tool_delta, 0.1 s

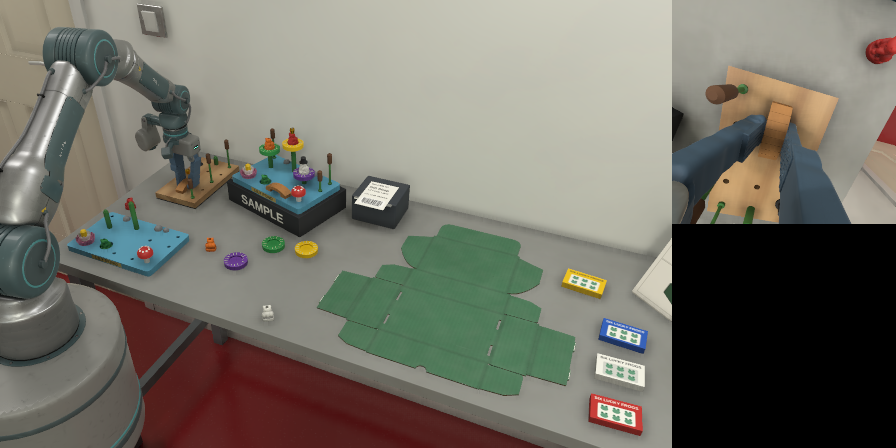R -429 868 1444, -3 100 2, -90 -3 43, 23. Base. Camera 901, 0 57 82, 100 1 0

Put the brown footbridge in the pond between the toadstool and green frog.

R500501496500500500477 B500500500
